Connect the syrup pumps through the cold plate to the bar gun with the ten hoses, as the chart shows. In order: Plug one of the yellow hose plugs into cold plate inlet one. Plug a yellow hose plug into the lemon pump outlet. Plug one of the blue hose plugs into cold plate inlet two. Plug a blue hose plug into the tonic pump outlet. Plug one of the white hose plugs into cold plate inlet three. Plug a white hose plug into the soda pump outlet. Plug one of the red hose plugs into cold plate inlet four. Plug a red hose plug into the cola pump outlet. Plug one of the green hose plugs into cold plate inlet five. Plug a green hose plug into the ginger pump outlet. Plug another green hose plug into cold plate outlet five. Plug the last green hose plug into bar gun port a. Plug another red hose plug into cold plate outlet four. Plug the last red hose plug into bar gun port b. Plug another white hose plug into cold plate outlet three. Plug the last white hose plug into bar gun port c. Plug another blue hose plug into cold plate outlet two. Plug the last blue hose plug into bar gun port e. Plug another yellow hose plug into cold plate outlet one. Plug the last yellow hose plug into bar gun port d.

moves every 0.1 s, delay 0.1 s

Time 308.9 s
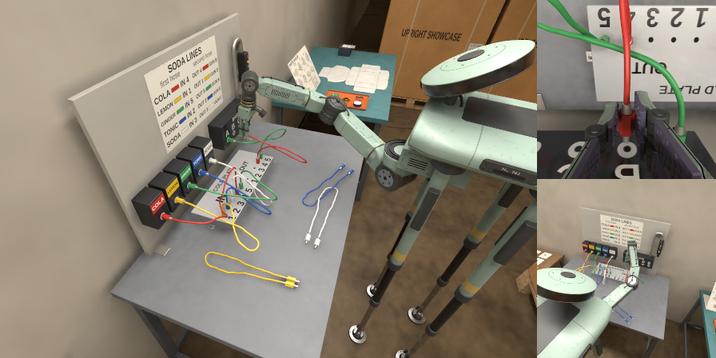C542 R473679530486599505465500406017e568648523

R494500502
R495500502
R495499503
R494500502
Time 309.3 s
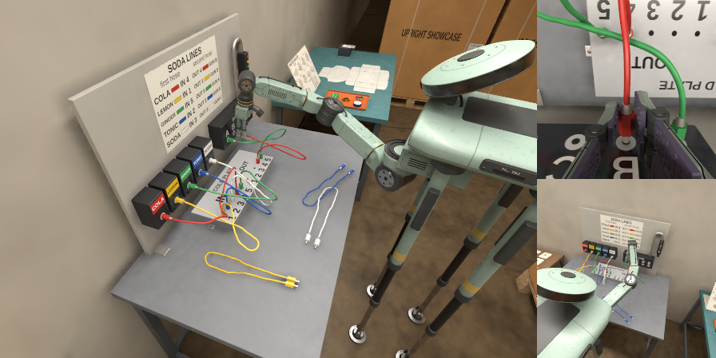C542 R471678531486599505465500406017e564648520

R493500502
R492501503500500501500
R491501504501500502500
R491502504501500503500
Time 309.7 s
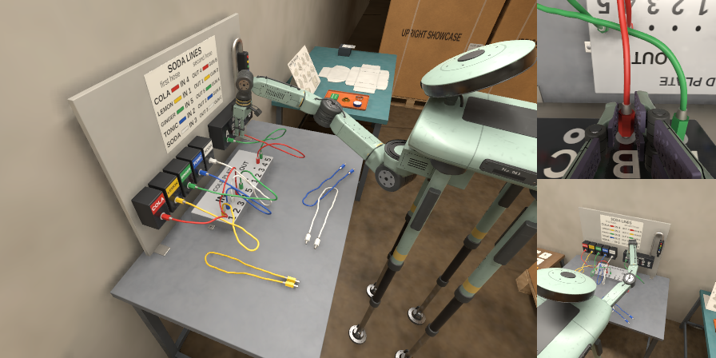C542 R469678532486599505465500406017e562648518

R489502504502500504500
R490502504
hold
R497501502500501501500
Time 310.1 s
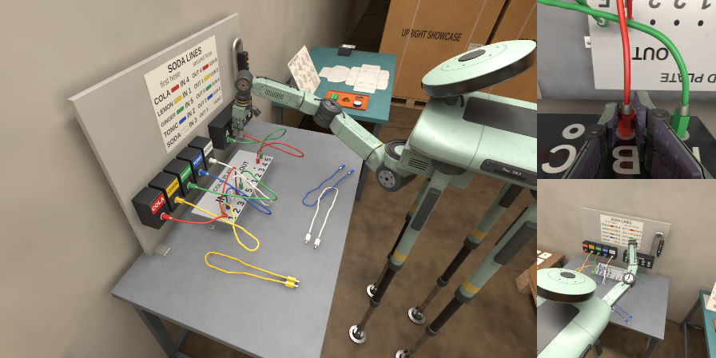C542 R467678532485599506466500406017e561648518

R500500500499501499500
R501500500
R501500500500500499500
hold
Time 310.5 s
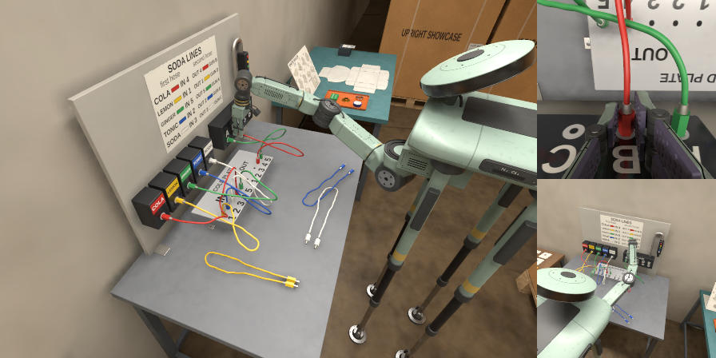C542 R467678532485599505465500406017e561648518

hold
R501500500500500500511
hold
R500500500
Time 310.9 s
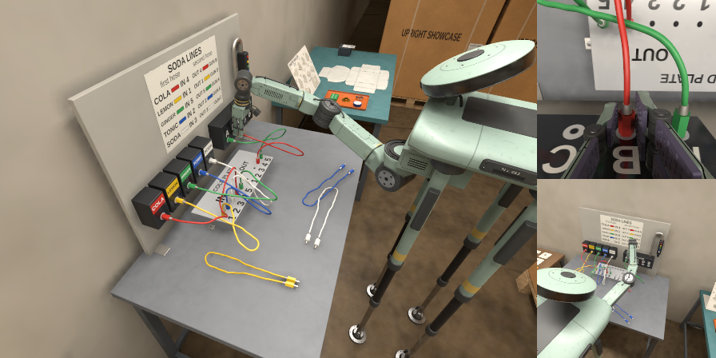C542 R468678532486599506465500406025e561648518

hold
hold
R501495500
R503488499500500500504
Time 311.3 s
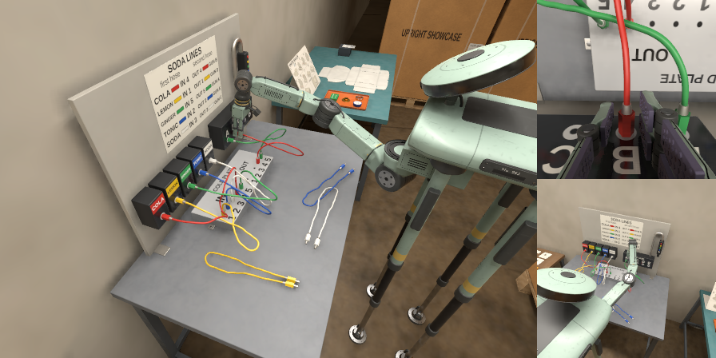C542 R468678532486599506465500406028e561648517

R511477496e507486501
R521470492e517483507
R536471486e532484518
R549478481e544489526
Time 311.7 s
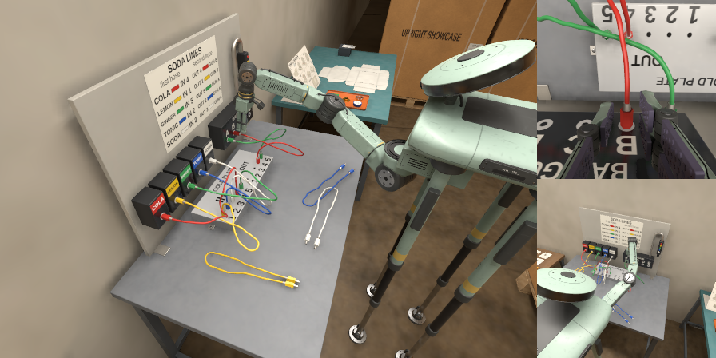C542 R476667529485599506465500406030e568642521

R558486478499500499500e550493528
R560490477e551497525
R560493477499496499500e548499521
R561493476499491498500e546501517
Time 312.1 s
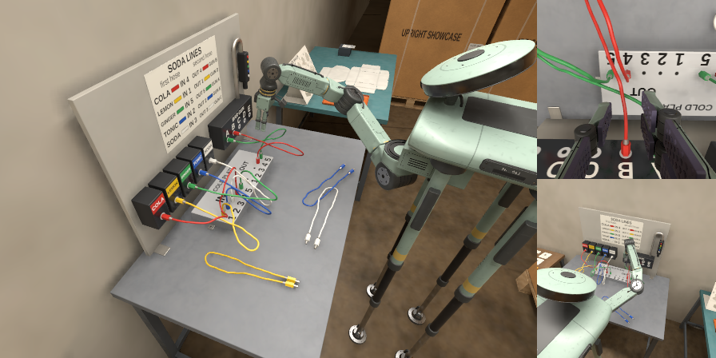C542 R497663521485599506465501406032e584640529

R560494475499483497500e542502513
R556496472499478496500e542496507
R551503463499475496500e535497505
R542509454499475497500e521504505
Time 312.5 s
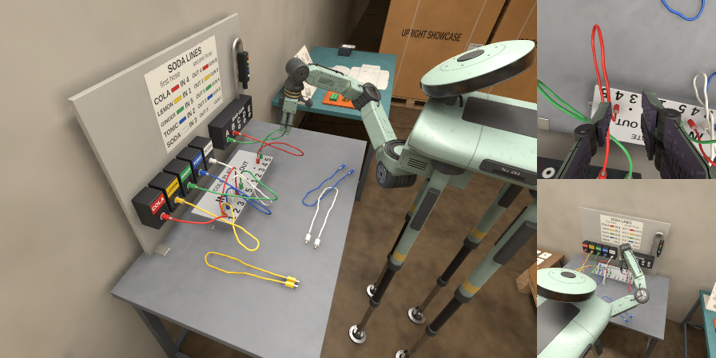C542 R521661509486599503490502401032e604640535

R527517447499475497500e501511505
R516523444499475497500e486512503
R509526441498474498500e476512501
R507526441498475498500e471511499
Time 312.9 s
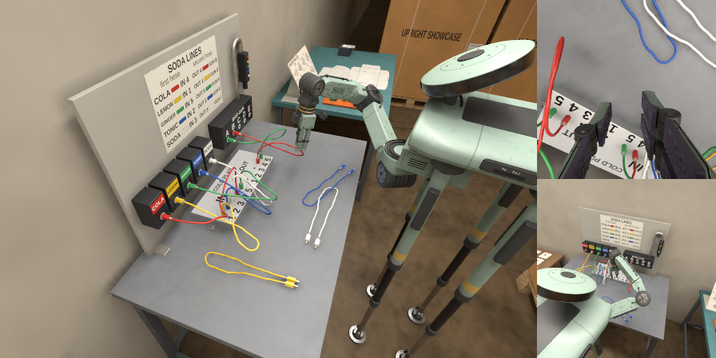C542 R532668488489599499525502403032e607643537

R506527440498474499500e467511497
R505527440498474499500
R505526441498475500500
R506527440498475500524
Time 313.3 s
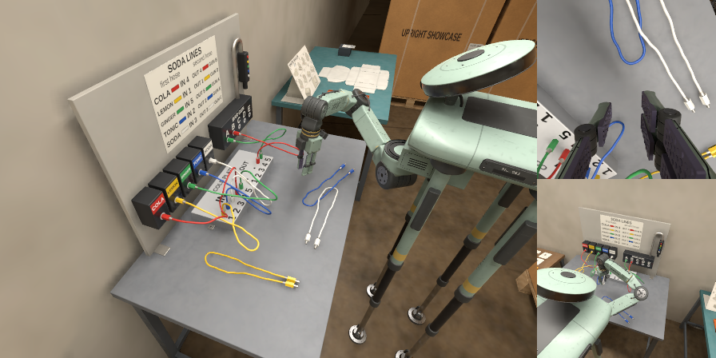C542 R535679463492599494559500419032e594646535

R506527440498475501500e456508484
R505526442497475501500e456508480
R505529444497475501500e456510477
R505532447497476501500
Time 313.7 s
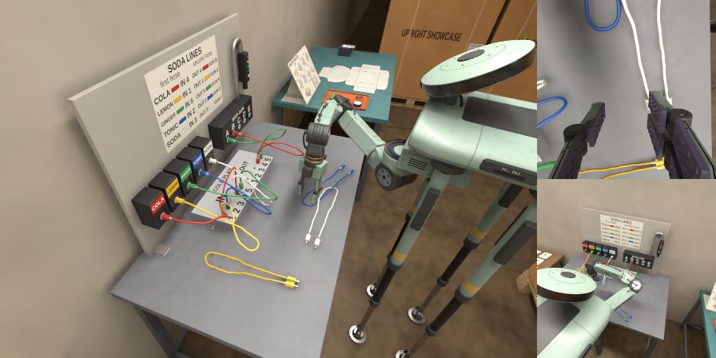C542 R537691438494599489584499445051e575649528

R504533460498482501500
R503533473498489501500
R501526486499495501500
R500517495499498501500
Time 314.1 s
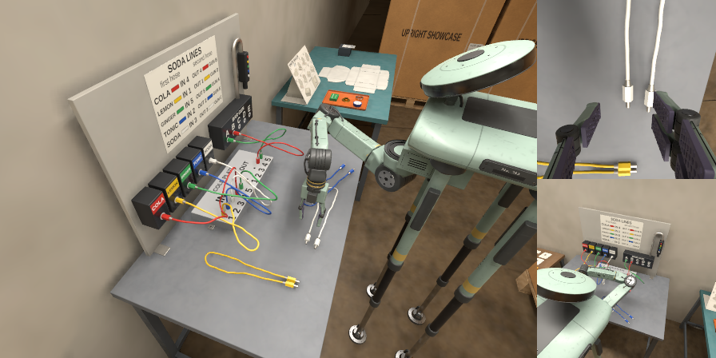C542 R539705423495599487594500465056e560656519

R500508499
hold
hold
hold
R499506500500500500476
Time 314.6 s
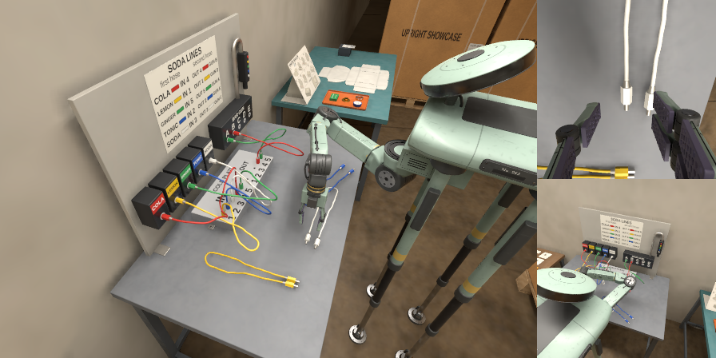C542 R539707423495599486594500466056e560658520

R499513501
R499521501e500508502
R499526501499500500500e501511503
R499525500e501511504
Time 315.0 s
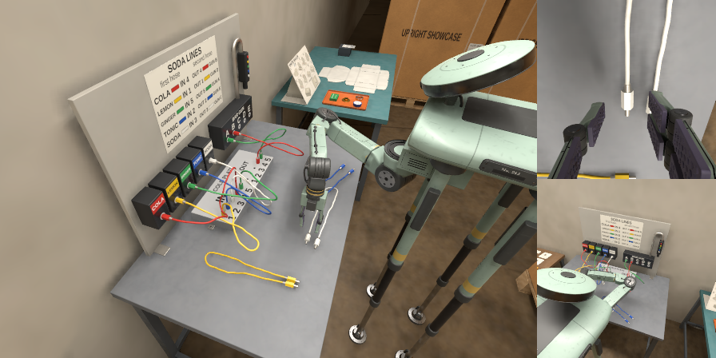C542 R539712423495599486594500466042e559660520

R499521500
R500516500
R500512500
R500508500
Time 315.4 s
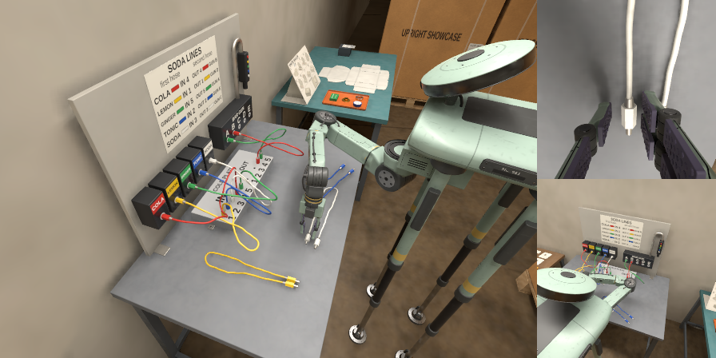C542 R538722423495599485594500466032e559664521

R500506500
R501503500
R502502500
R502502500500500500468
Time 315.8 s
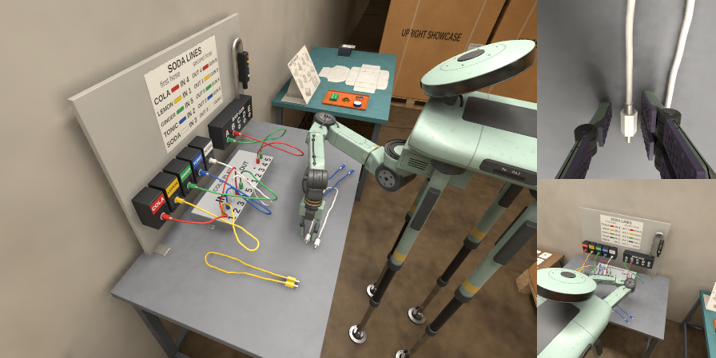C542 R538724423495599485594500466032e559665521

hold
hold
hold
hold
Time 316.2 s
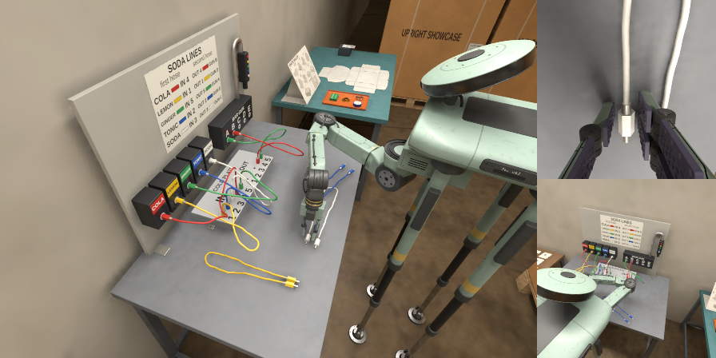C542 R539724423495599485594499466018e559665521

hold
hold
hold
hold
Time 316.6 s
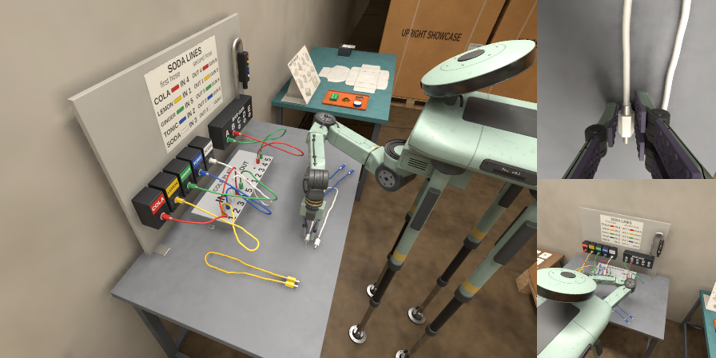C542 R539724423495599485594499466017e559665521

hold
R500496500
R500488500
R499475502501500501500
R498462508504499503500e505475500
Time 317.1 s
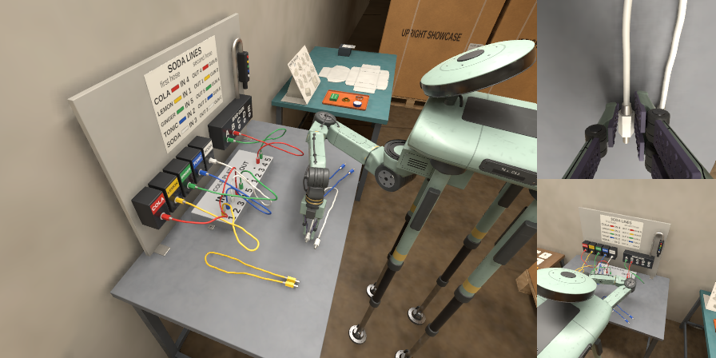C542 R539721423495599485594500466017e559665521

R496455519509498507500e511461499
R494451530515498511500
R493452540518498513500
R492455546520498514500
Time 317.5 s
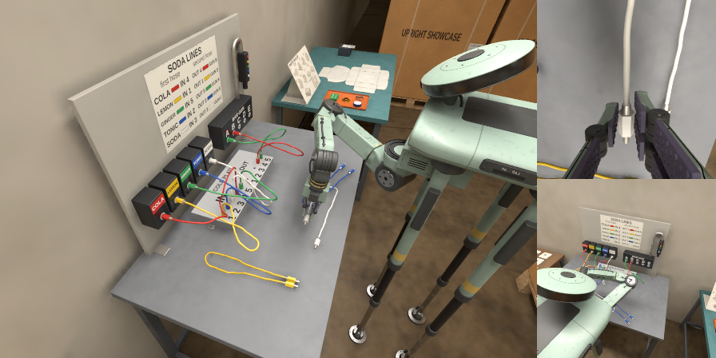C542 R537702432483599499594516469017e564651521

R492457549520498513500
R492458548520498513500
R491456549521498513500e534474506
R491457549521498512500e534477505
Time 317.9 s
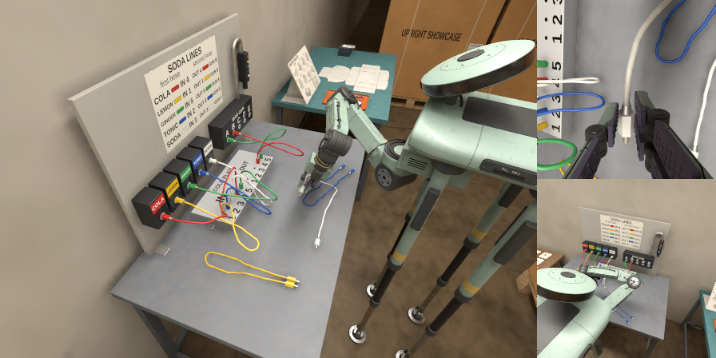C542 R533681455462588528588544482017e580636525

R491457548521499512500
R492457549521499512500
R492456548522499512500
R492455549522500512500
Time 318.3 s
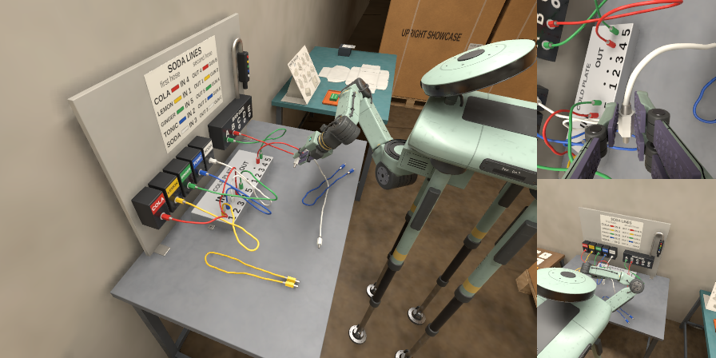C542 R530663475448569550580560499017e594631528

R492454548522500511500e538493505
R493452546523500511500e539493504
R493449543523500511500e537493501
R494447539522501511500e534493500
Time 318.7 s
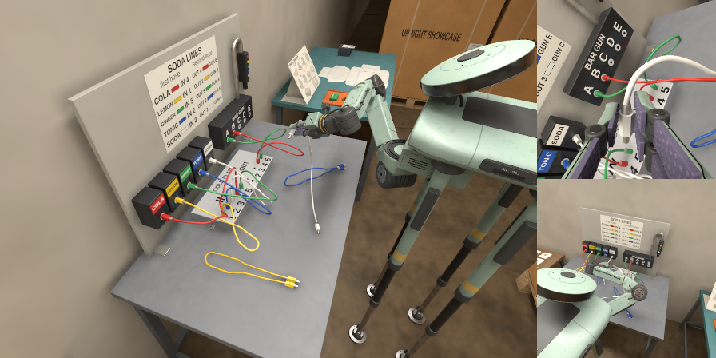C542 R527646492440546565571568517017e605629530

R495445534522501511500e532492497
R496442529523502511500
R496439524523502510500
R496438519522502510500e510497498
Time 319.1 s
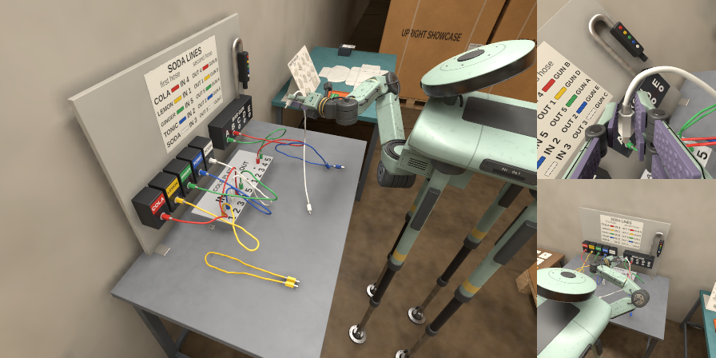C542 R525620506437511577560569539017e620624528

R498435514522503510500e501501501
R499435510522503510500e489509506
R499434504522504510500e479513509
R500435502522504511500e472517510
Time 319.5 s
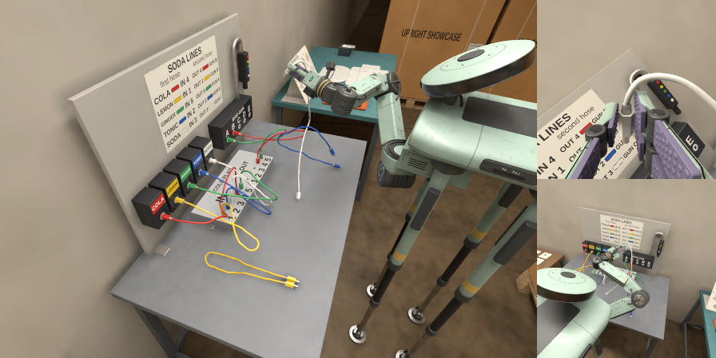C542 R524596511440483578554563555017e619625529

R500436500522505511500e469519509
R500439500521505510500e469519507
R500445499519505509500e472517505
R500455499515504507500e478514504
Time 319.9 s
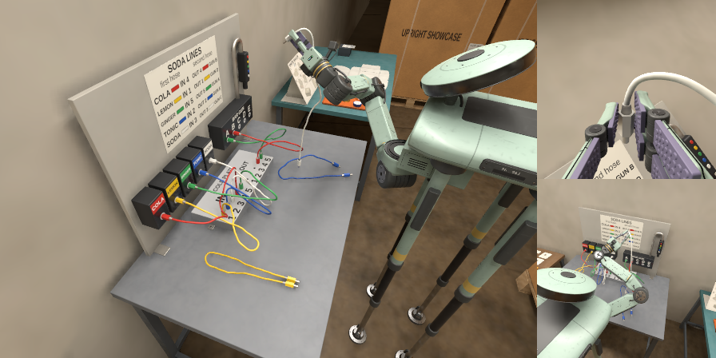C542 R524567511451450572550551569017e604634532

R500470499509502505500e484510502
R500482500e488506500
R499492500e493503500
hold
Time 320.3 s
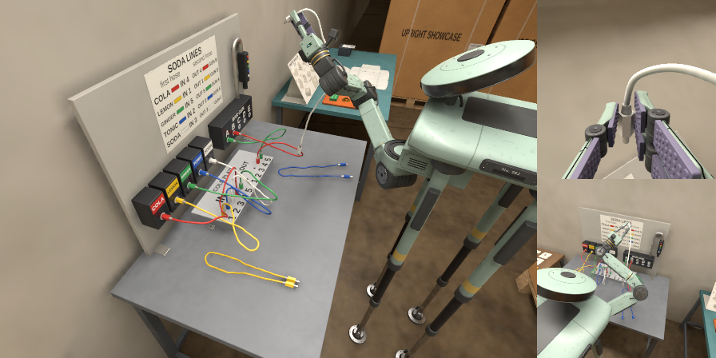C542 R524558511455443569550548572017e599636532

hold
hold
R500500500
hold
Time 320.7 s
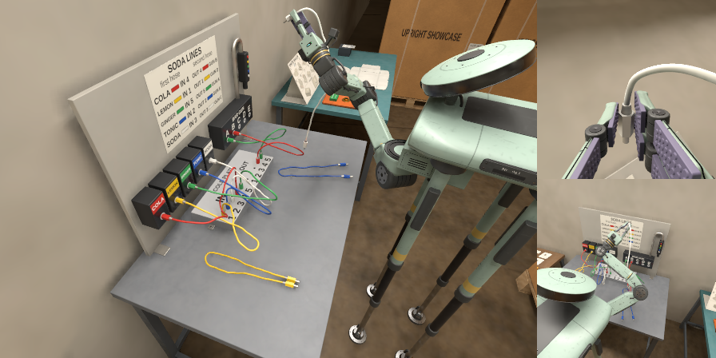C542 R524558511455443569549548572017e599636532

hold
hold
hold
hold
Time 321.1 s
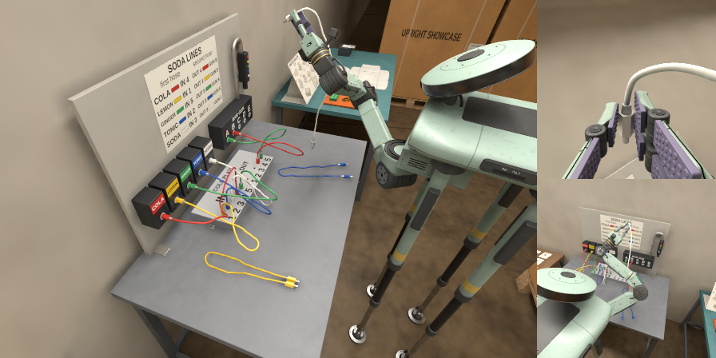C542 R524558511455443569549548572017e599636532

hold
hold
hold
hold
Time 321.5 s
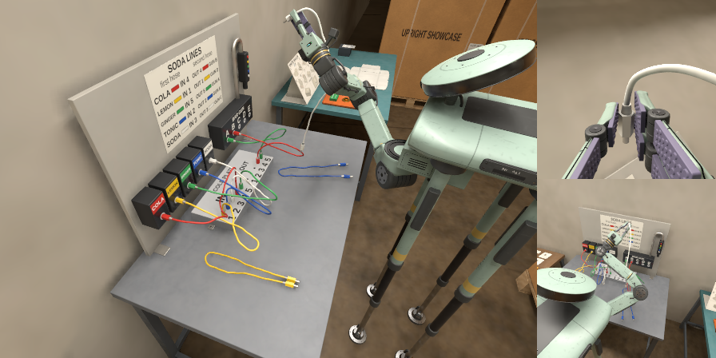C542 R524558511455443569549548572017e599636532

hold
hold
hold
hold
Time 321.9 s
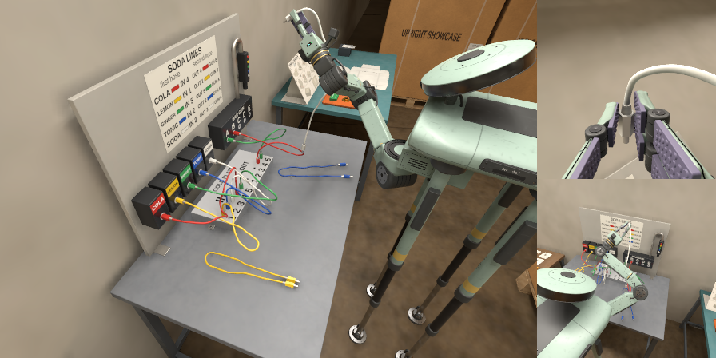C542 R524558511455443569549548572017e599636532

hold
hold
hold
hold
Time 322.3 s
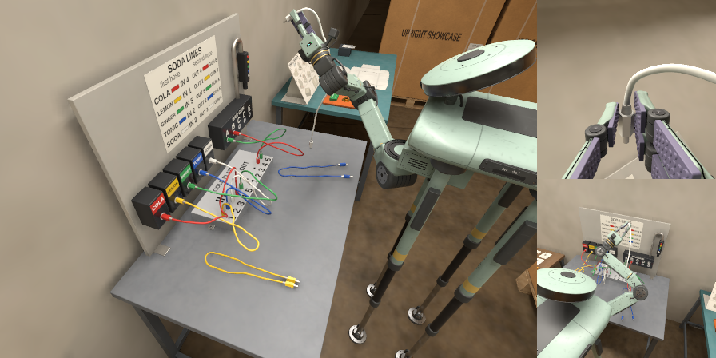C542 R524558511455443569549548572017e599636532

hold
hold
hold
hold
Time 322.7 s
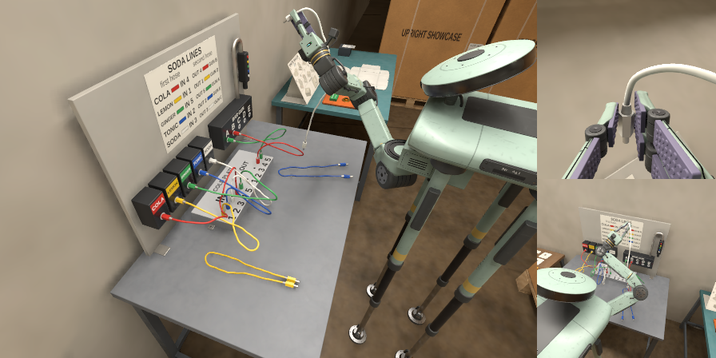C542 R524558511455443569549548572017e599636532

hold
hold
hold
hold
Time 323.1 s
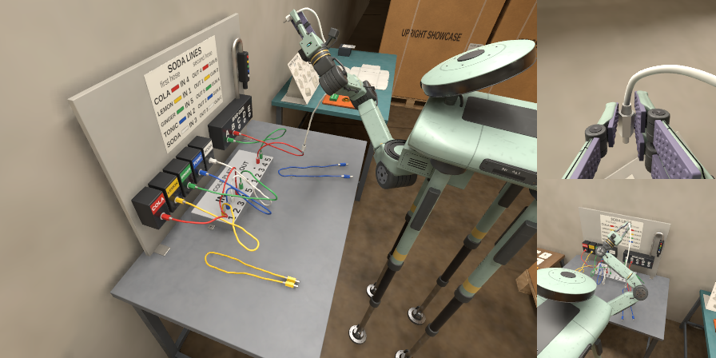C542 R524558511455443569549548572017e599636532

hold
hold
hold
hold
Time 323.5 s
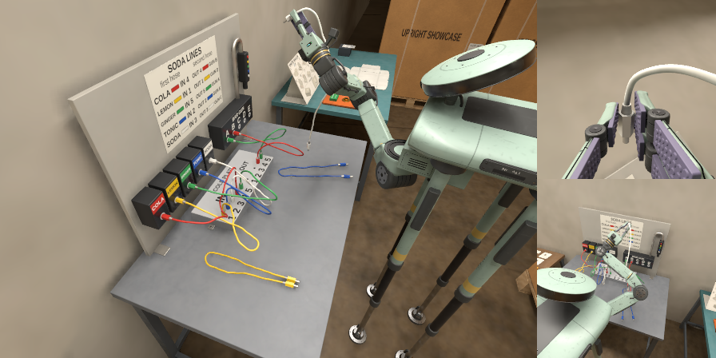C542 R524558511455443569549548572017e599636532

hold
hold
hold
hold
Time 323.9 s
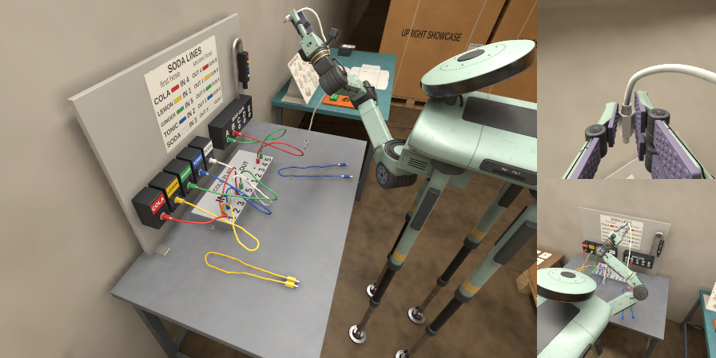C542 R524558511455443569549548572017e599636532

hold
hold
hold
hold
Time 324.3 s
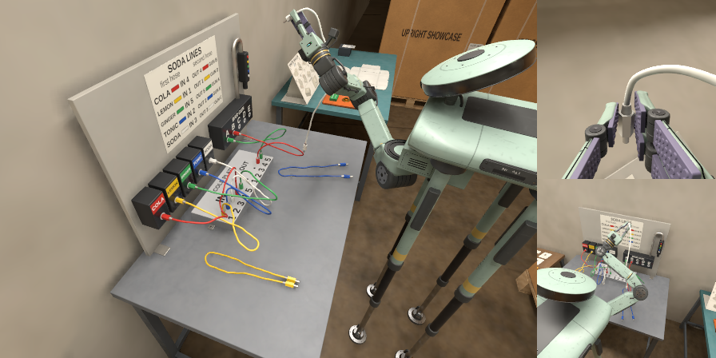C542 R524558511455443569549548572017e599636532

hold
hold
hold
hold
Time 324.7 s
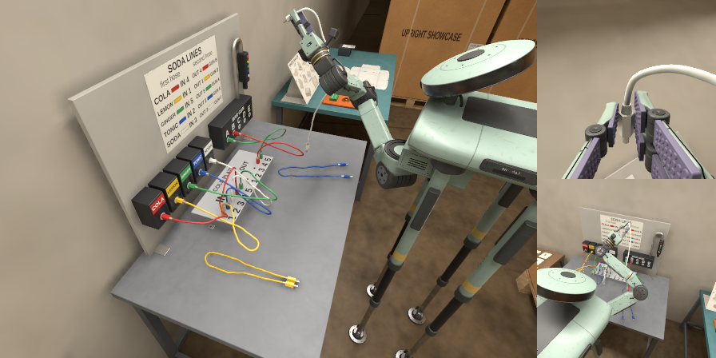C542 R524558511455443569549548572017e599636532

hold
hold
hold
hold
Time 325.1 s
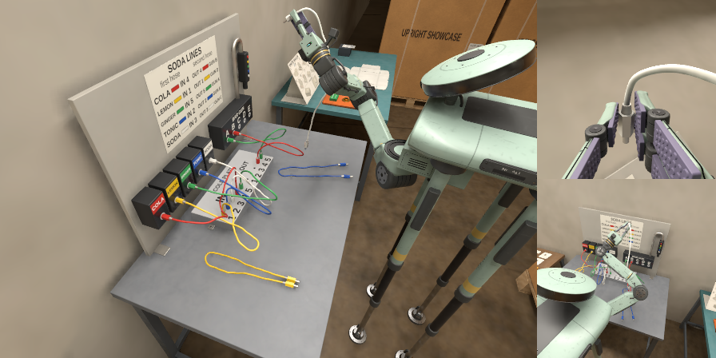C542 R524558511455443569549548572017e599636532

hold
hold
hold
hold
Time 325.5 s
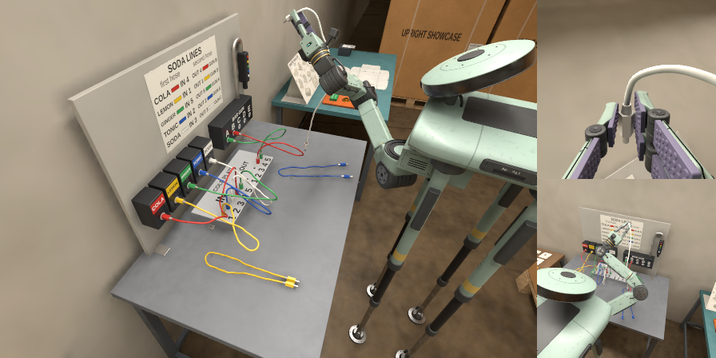C542 R524558511455443569549548572017e599636532

hold
hold
hold
hold
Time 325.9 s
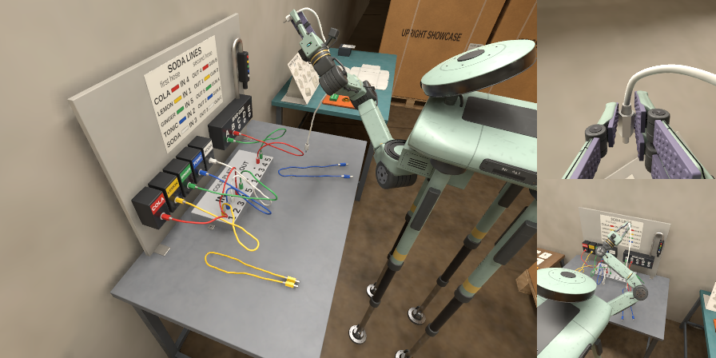C542 R524558511455443569549548572017e599636532

hold
hold
hold
hold
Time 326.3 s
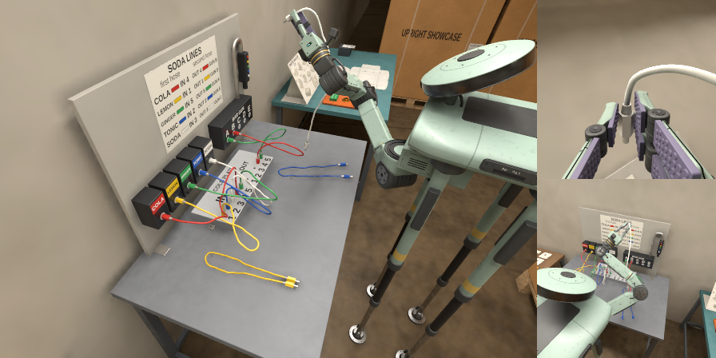C542 R524558511455443569549548572017e599636532

hold
hold
hold
hold
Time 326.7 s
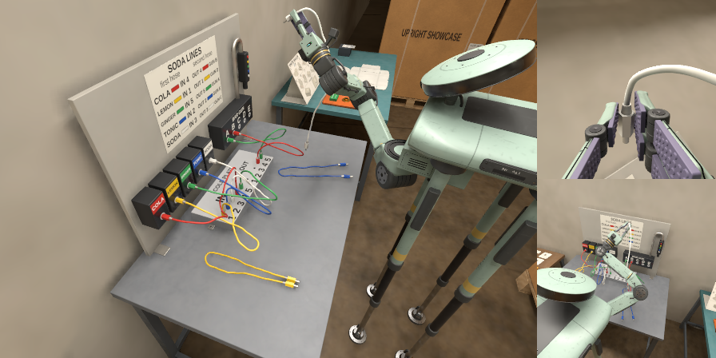C542 R524558511455443569549548572017e599636532

hold
hold
hold
hold
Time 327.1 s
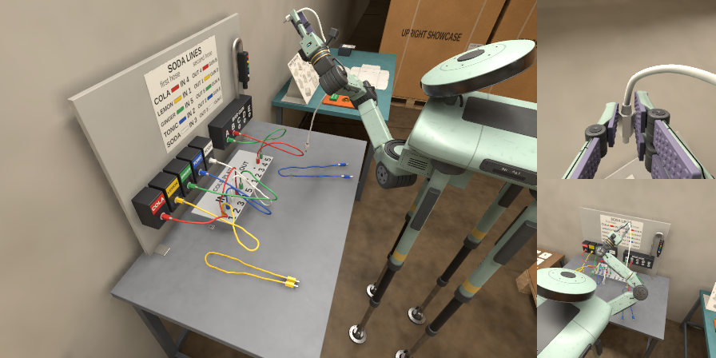C542 R524558511455443569549548572017e599636532

hold
hold
hold
hold
